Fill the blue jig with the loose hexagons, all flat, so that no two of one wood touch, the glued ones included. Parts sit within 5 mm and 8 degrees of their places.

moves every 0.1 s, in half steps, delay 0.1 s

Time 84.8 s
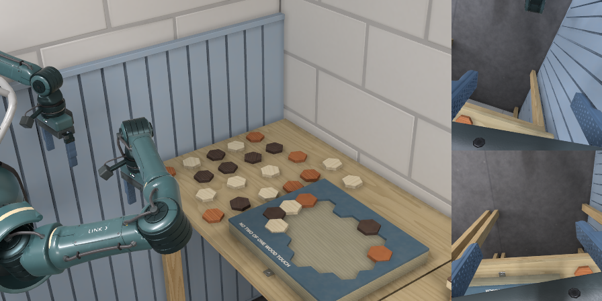C531 R441726563500600499432500573110e464682491 L381715613501600499433501574110e311645637

hold
B503499497
B509497488
B518493475
B528490462
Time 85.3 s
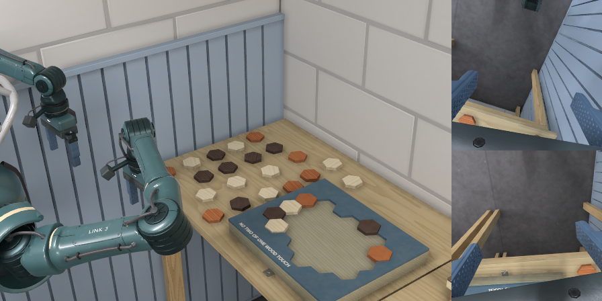C531 R446726560500600499435501576110e466682489 L387715613501600499435501576110e319645640

B537487452
B543484443
B548481435
B552479430
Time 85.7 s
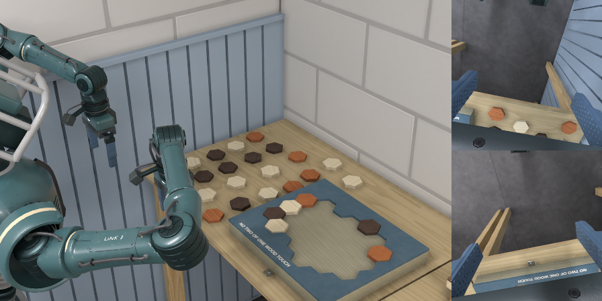C531 R467726549500600499449501586110e474682475 L418715611501600499449501586110e355645649

B555478426
B555477425
B555477425
B553479428
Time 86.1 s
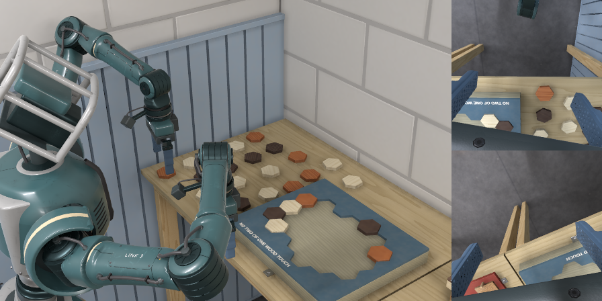C531 R493726528500600500470500595110e482682454 L459715599500600499470501595110e406645651

B549480433
B545482439
B538485449
B531489458
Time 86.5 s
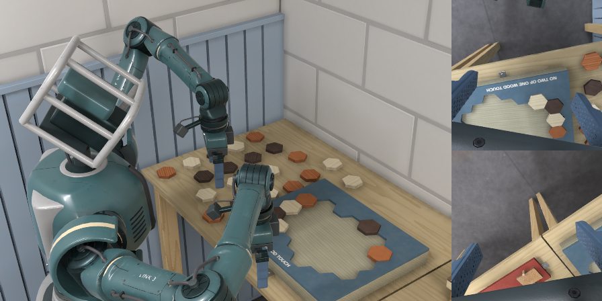C531 R509726507499600500488500599110e485682436 L490715583500600499489501599110e447645643

B523492469
B514495481
hold
hold
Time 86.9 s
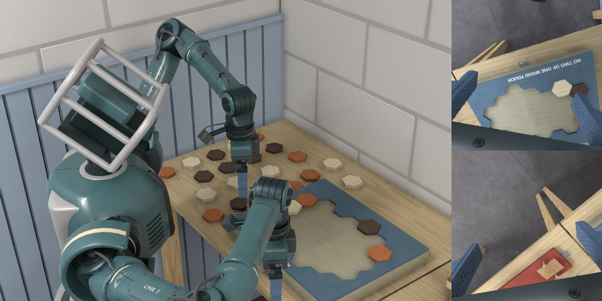C531 R514726498499600500494500600110e485682430 L499715576500600499495501600110e460645639

hold
hold
hold
hold
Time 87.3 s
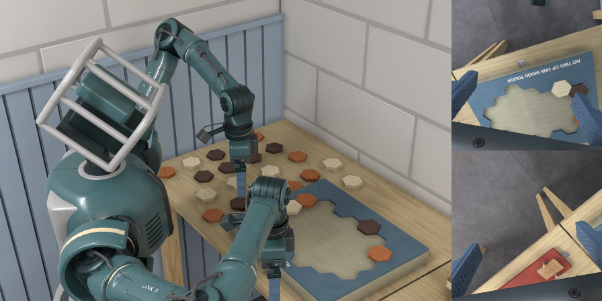C531 R513726499499600500494500600110e485682430 L498715576500600499495501600110e460645639

hold
R494500490 L498506518500506500460e502518523
R486500475 L498514537500510500460e506540547
R478500461 L496522560500514500460e503562568
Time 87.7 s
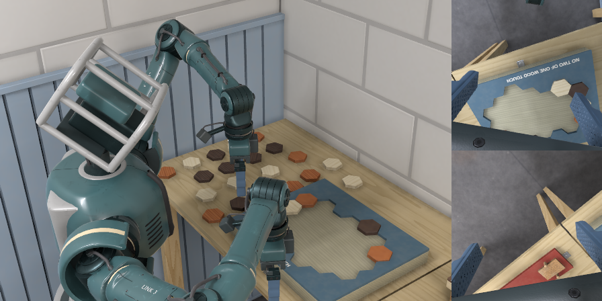C531 R512726496500600500494500600110e483683428 L498716580500600499499501600099e460649644

R473500453 L495528575500518500500e486568574
R469500450 L494534588500520500500e472576577
R473500453 L493536597501520502500e464586577
R480500465 L494536599501518502500
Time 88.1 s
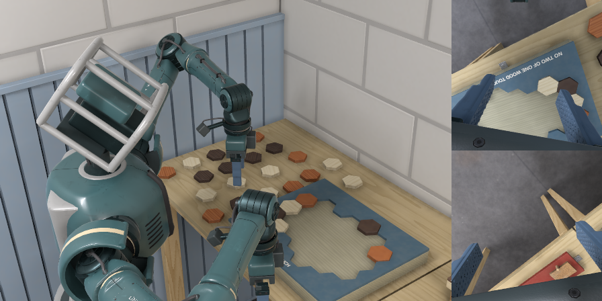C531 R506726486500600500494500600110e473686420 L497723599500600498513502599069e455667662

R487500477 L494536599502518499500
R493500488 L495536601502520499500
L495538601503520501500
L495538601503520501500
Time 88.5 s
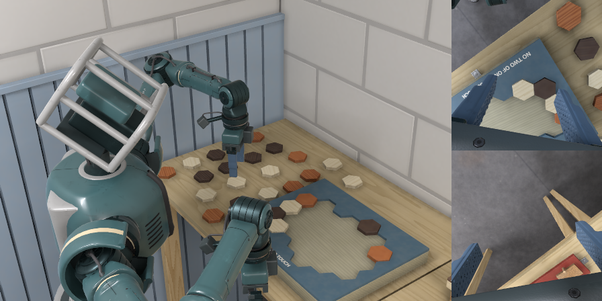C531 R504726483500600500494500600110e470688417 L496731621500600499527501596069e442685673

L493536602500518500500
L493536602500518500500
L495536601503520501500
L497536600503520501500
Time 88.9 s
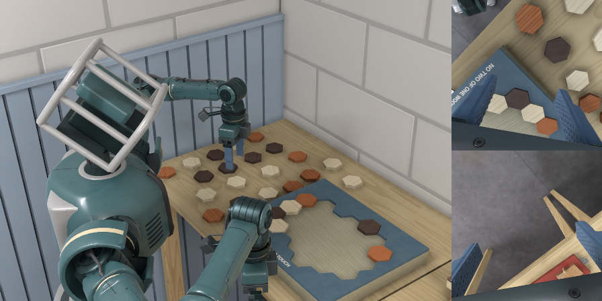C531 R504726483500600500494500600110e470688417 L495740643500600499541501591069e429701676

L497536600502520499500
L495536601502520499500
L495536603503520501500e471516498
L495536603503520501500
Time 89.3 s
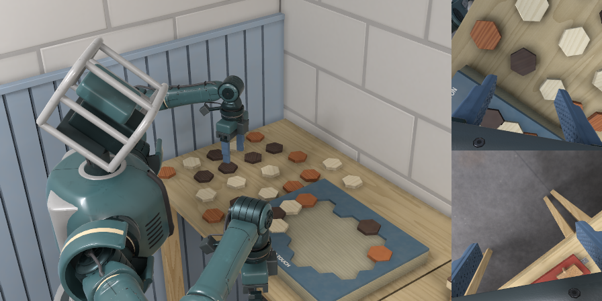C531 R504726483500600500494500600110e470688417 L493748665500600499554501584069e421709676

L497536600500520500500
L497536600500518500500
L495536603502518499500
L497536600502520499500
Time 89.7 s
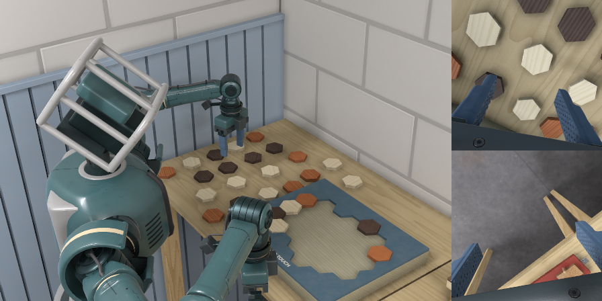C531 R504726483500600500494500600110e470688417 L492756687499600499565501576069e419710676

L497536600502520499500
L498534587502520499500
L499534569502520499500
L502530542502516499500
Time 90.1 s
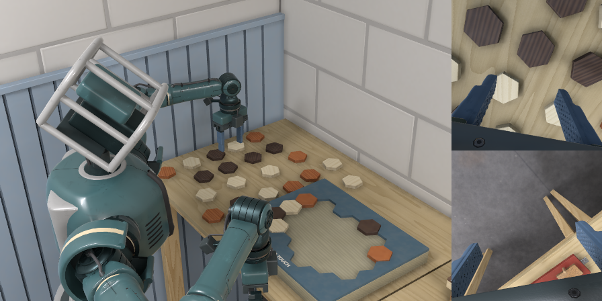C531 R504726483500600500494500600110e470688417 L491764706499600499576501565069e423707676

L503524518502512499500
L502514506
hold
hold
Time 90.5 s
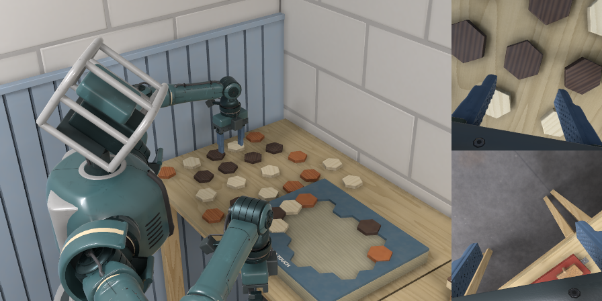C531 R504726483500600500494500600110e470688417 L491768708500600500579500561069e424706676

hold
L496516500
L490534502
L486546503
L486548503
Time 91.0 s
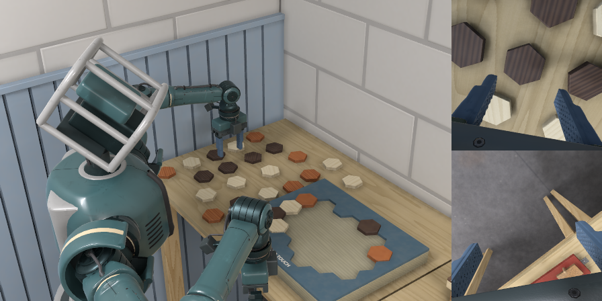C531 R504726483500600500494500600110e470688417 L489774709499600500579500561069e423707676

L488542503
L494530500
L498514501
hold
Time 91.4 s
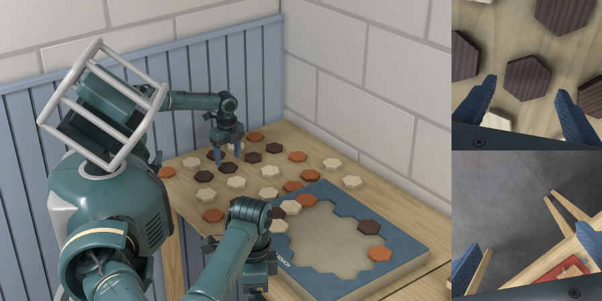C531 R504726483500600500494500600110e470688417 L488781709499600500579500561069e423707676

hold
L500514500
L501530502
L501530502
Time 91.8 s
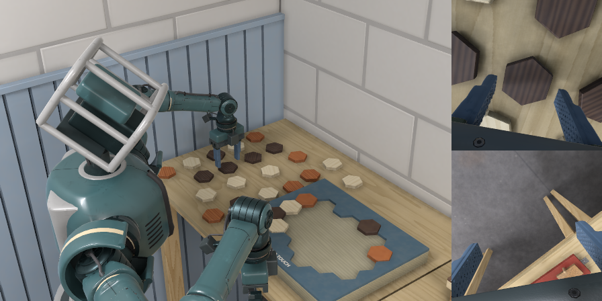C531 R504726483500600500494500600110e470688417 L488784709500600500579500561069e425706676

L500522500
hold
L498502501
L500500500
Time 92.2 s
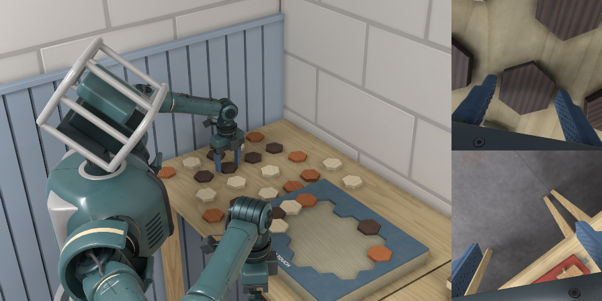C531 R504726483500600500494500600110e470688417 L488787709500600500579500561069e426706676

L500500500499500498481
hold
hold
hold
hold
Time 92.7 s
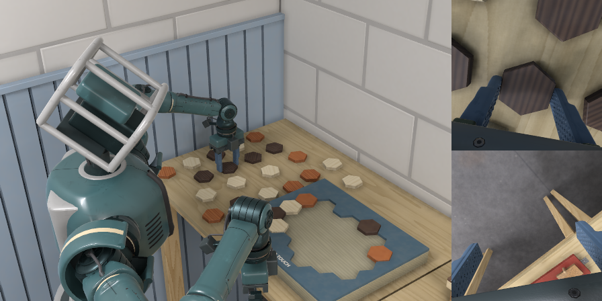C531 R504726483500600500494500600110e470688417 L488787709500600500579500561057e425706676

hold
L500492500
L503476497501500502490
L513464484
L528460463500500500500
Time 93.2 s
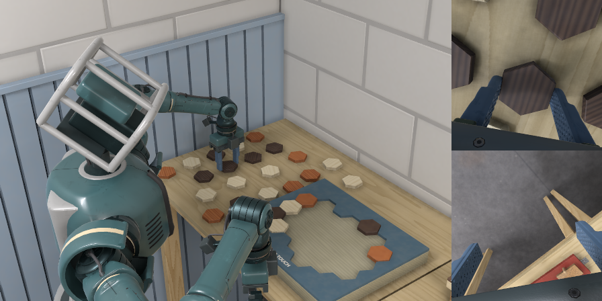C531 R504726483500600500494500600110e470688417 L488783709500600500579500561057e424706676

L546464441
L556472424500502500500
L561478416
L565480414498504501500
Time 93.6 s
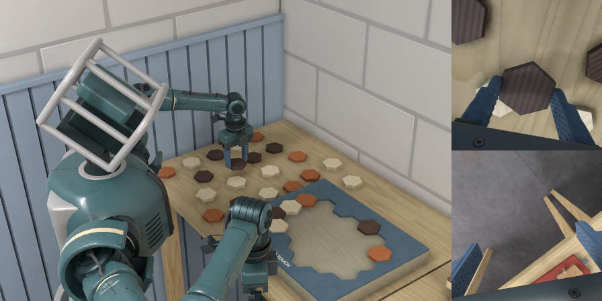C531 R504726483500600500494500600110e470688417 L498776695500600501580500560057e429704676

L565482414
L563482415499502498500
L563480415499502498500
L563482415500504500500
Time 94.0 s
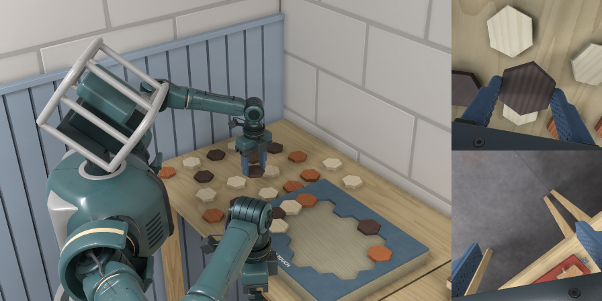C531 R504726483500600499494500600110e470688417 L512772676500600500581500559057e441701675

L565482414
L565480414499502498500
L564480417499502498500
L564482417500504500500
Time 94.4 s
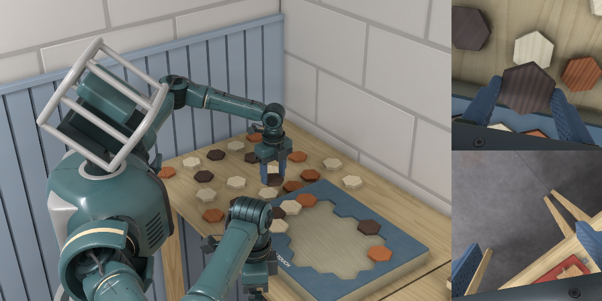C531 R504726483500600499494500600110e470688417 L527768657500600500582500557057e457697670

L563482415
L563482415499502498500e575480455
L559484421499502498500e568482454
L551490433
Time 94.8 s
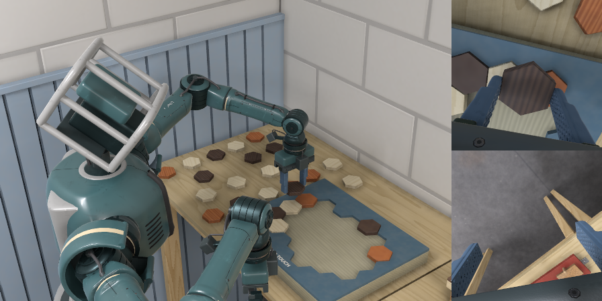C531 R504726483499600500494500600110e470688418 L541764638500600500583500555057e473693661

L537502451500502500500
L521514472
L509516490
hold
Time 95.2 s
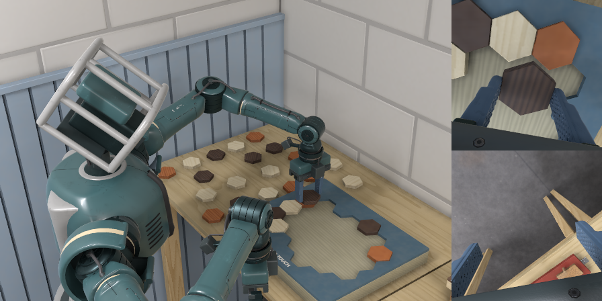C531 R504726483500600500494500600110e470688418 L547765629499600500584500554057e480694656

L500502500
hold
L500500500
L500508500
L500524500
